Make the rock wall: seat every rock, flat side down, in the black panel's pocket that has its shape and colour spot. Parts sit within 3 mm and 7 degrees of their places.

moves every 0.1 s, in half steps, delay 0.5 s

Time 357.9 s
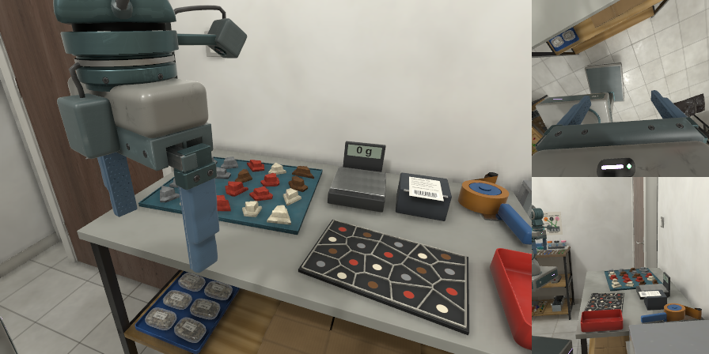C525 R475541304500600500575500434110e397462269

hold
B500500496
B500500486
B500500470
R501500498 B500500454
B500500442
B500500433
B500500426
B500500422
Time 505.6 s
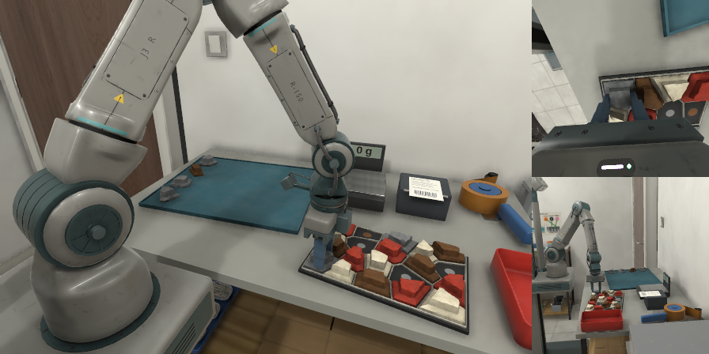C525 R528608375500600500552500586046e477477376

R490456508
R470456524500498500500
R444460543
R418468562e422472498
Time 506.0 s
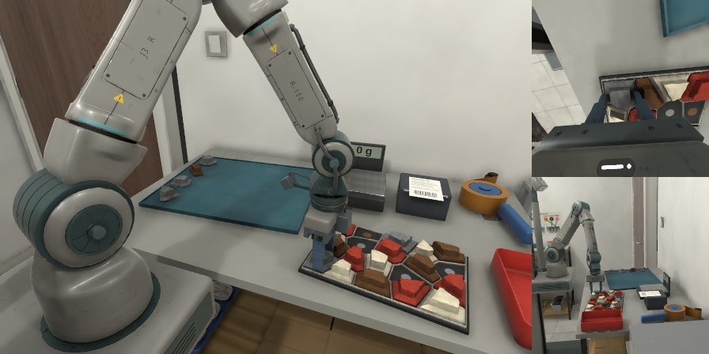C525 R527607375500600500552500586047e476477376

R399474573498498499500
R390482580
R389486582500498500500
R389490582
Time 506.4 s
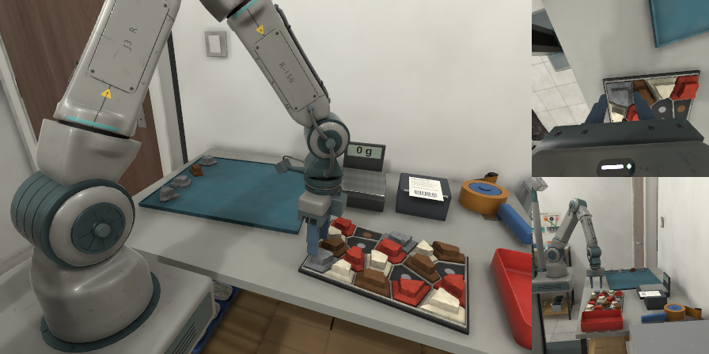C525 R523599378500600500551500586047e470473374

R387492581
R386494583499498502500e443498505
R387496581e444502512
R388500584502498501500e446506517
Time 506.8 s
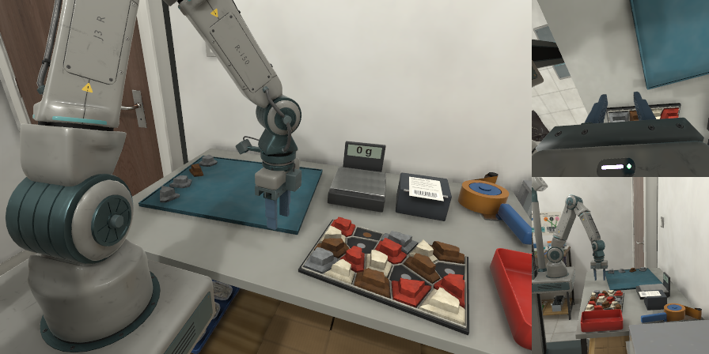C525 R500594395501600499550500587047e450466372

R389500582502498501500
R387504581
R386506583499496502500
R386510583
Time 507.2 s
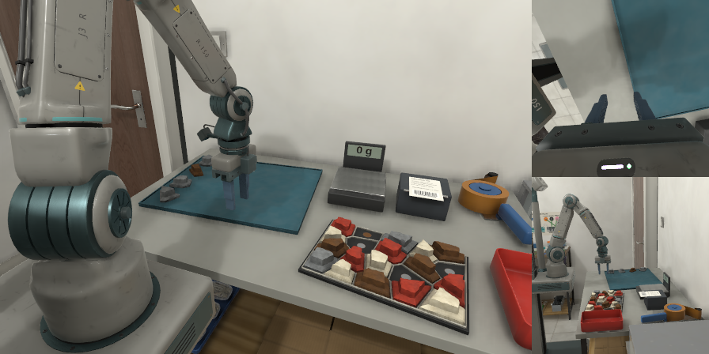C525 R480593410501600499549501587047e441465372

R389514582e441530539
R396520576502498501500e440534541
R407524566
R430528550
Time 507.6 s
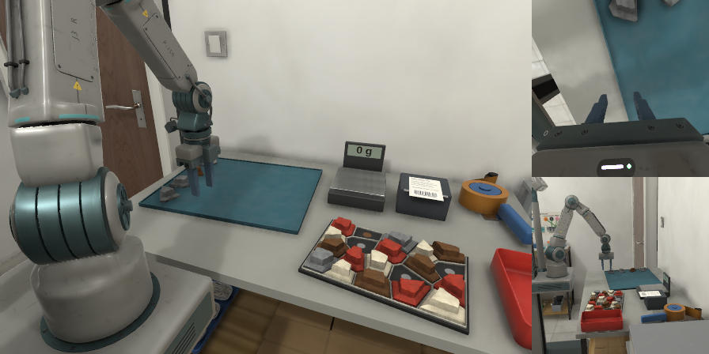C525 R457593427501600499548500588047e430467376

R460528530
R483520514
R496508505
hold
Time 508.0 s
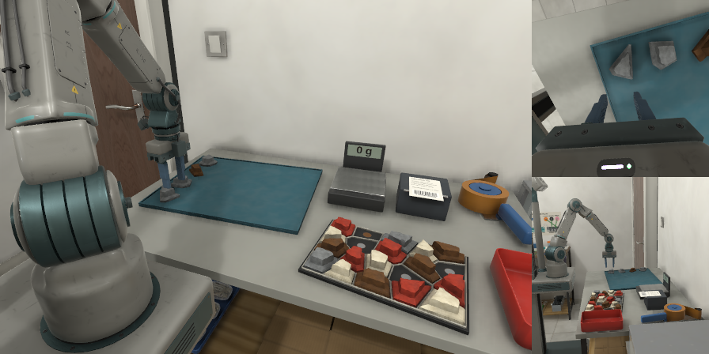C525 R434596443501600499546501589047e418473384

hold
R501510498
R501520498500498500500
R501528498
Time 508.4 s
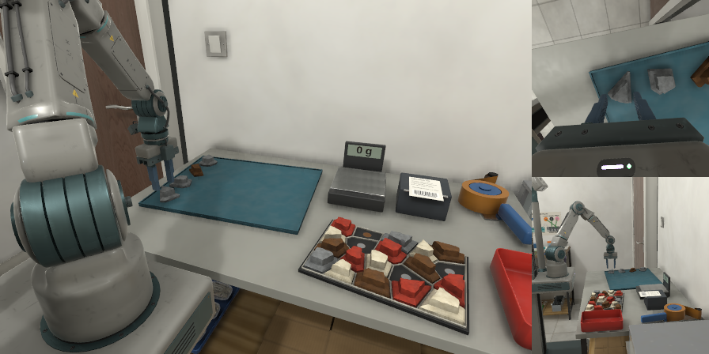C525 R427601449501600499546501589047e412479390

R503528499
R503524499
R500516500
R500508500
R500502500
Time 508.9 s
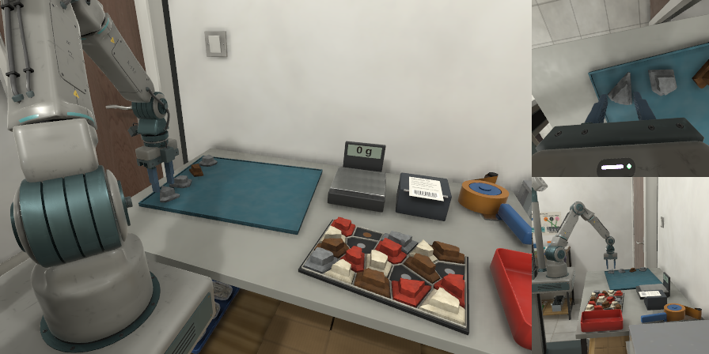C525 R427603449501600499546500589047e412479391

hold
hold
R500500500500500500460
R500500500500500500460
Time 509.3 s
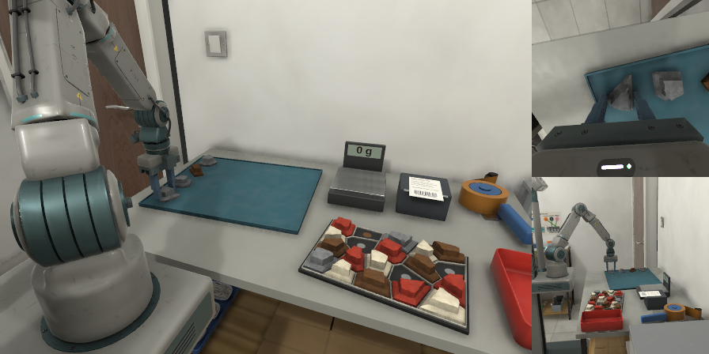C525 R427608449501600499546500589047e412482395

R500500500500500500467
hold
hold
hold
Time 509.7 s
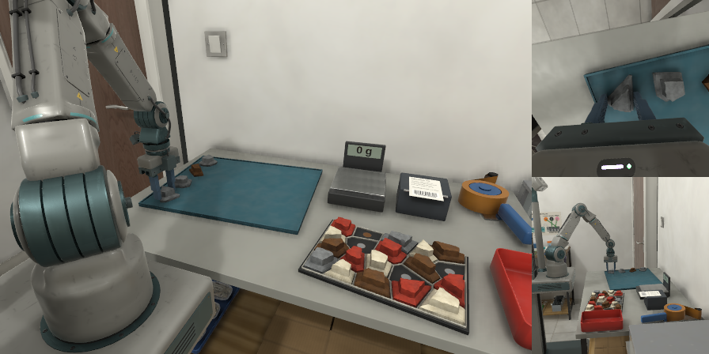C525 R427608449501600499546500589045e412482395

R500488500
R503476497500502500500
R517466490500510500500
R536466479500520500500
R561466466500536500500e518474471
R585470453500550500500e522474470
R601474442500560500500e530474472
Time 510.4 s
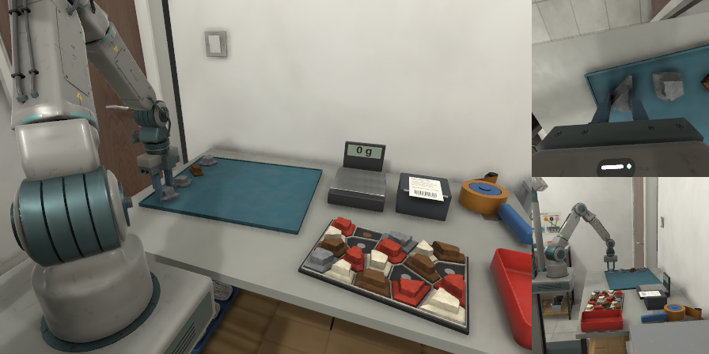C525 R427606449501600499546500589033e413481393

R609478437500564500500e537478475
R615480435498566499500e538482480
R615484435498566499500e537486486
R615486435498566499500e536490492
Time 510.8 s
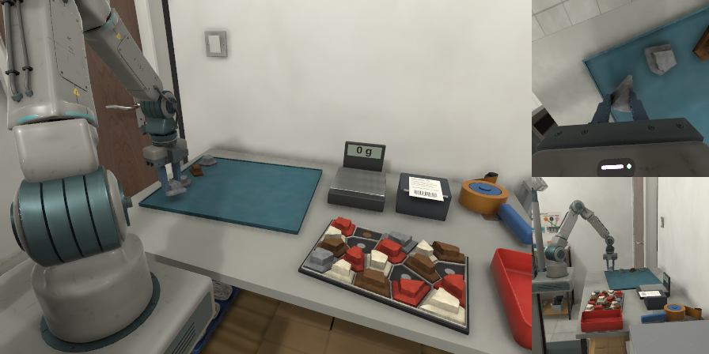C525 R436600444500600499562500579033e415477389

R613488434500566500500e536494498
R613490434500566500500
R615490435499566497500
R615492433499566497500
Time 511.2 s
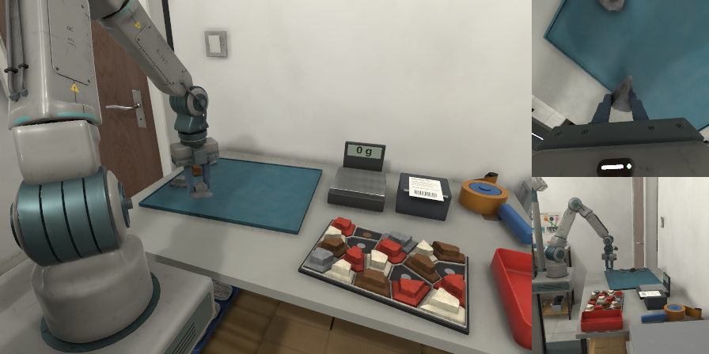C525 R461595429500600499593500538033e424471383

R615494435498566499500e546514525
R614494433500566500500e549522533
R615496435500566500500
R614496433501566498500
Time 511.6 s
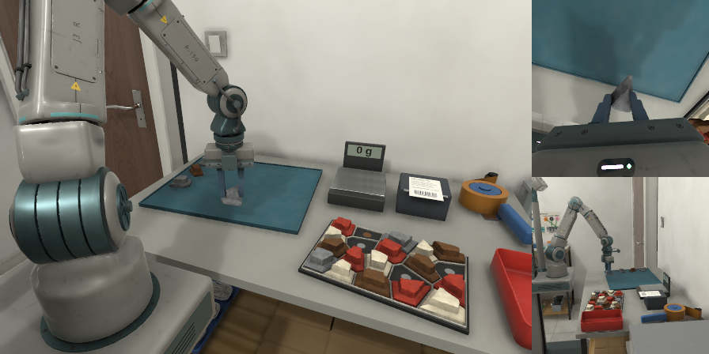C525 R481593417499600499600501497033e431471383

R615498433498566499500
R613498434498566499500e577542534
R613502434500566500500e582548532
R614502433501566498500e588550524
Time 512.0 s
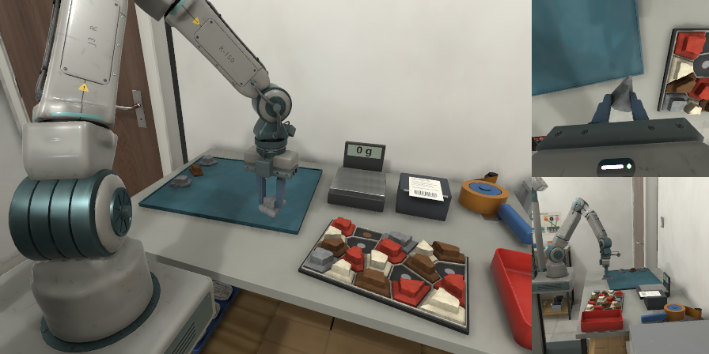C525 R505592403499600499587500451033e440473387

R614504433501566498500e594554516
R613508434501566498500e597558508
R610512435500564500500e598564500
R601516440500558500500
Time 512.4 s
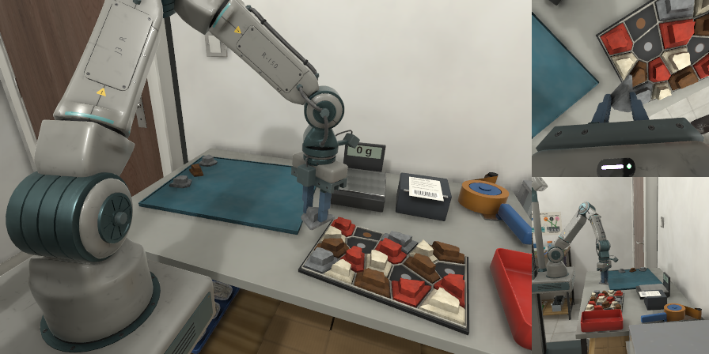C525 R531592388499600499550500413033e459483396

R586520449501550498500
R558522464499536497500
R531520481499520497500
R511512494500508500500
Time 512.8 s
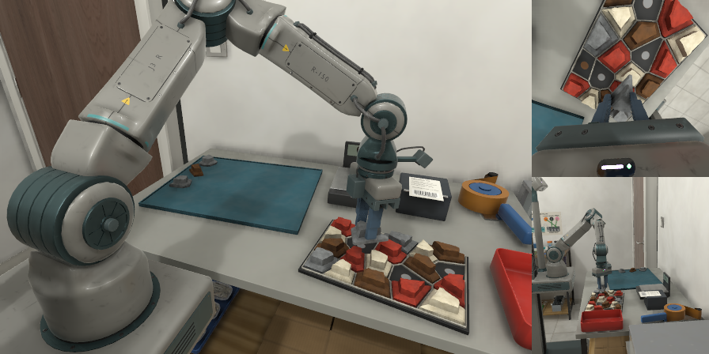C525 R554593374499600500505500400033e480495398

hold
R500500500
hold
hold
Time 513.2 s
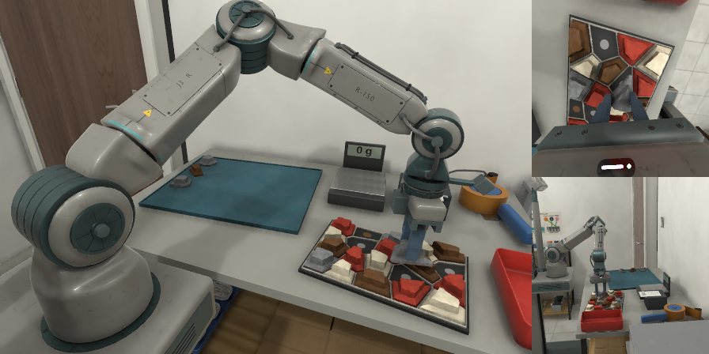C525 R567597366499600500479499402033e491503396

hold
R500512500
R500526500
R500534500
R498534499
R499530497e506518507
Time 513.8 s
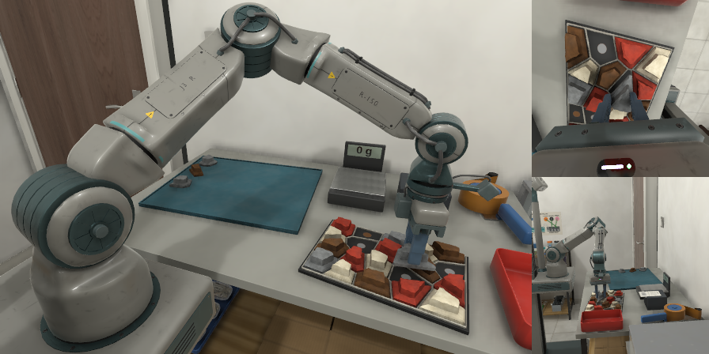C525 R568598366499600500477500403033e493505396

R500524500501500498500
R500514500
R500508500
R500504500
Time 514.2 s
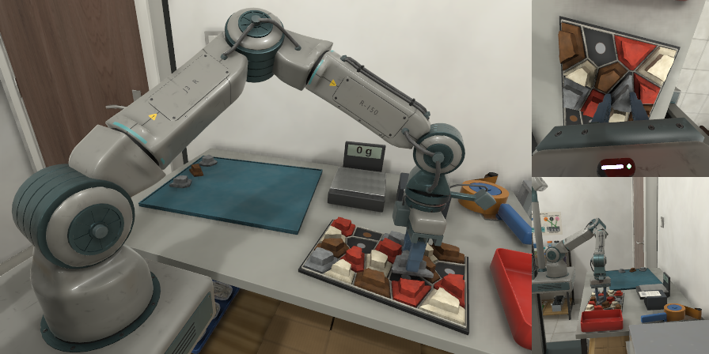C525 R568604366499600500477500403033e494506396

hold
hold
R500502500500500500511
hold
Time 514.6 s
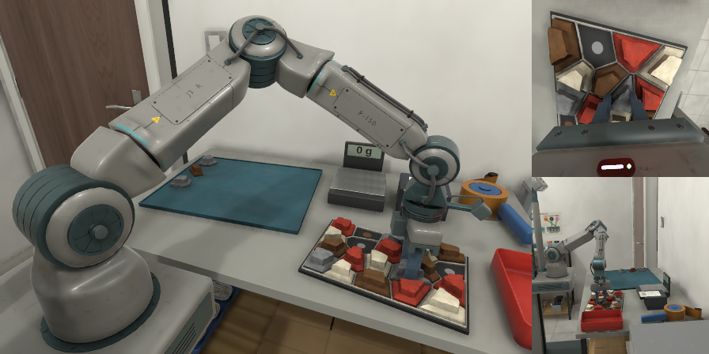C525 R568608366500600500477500403033e495509397

hold
R500502500
R500496500
R500484500
R496468505
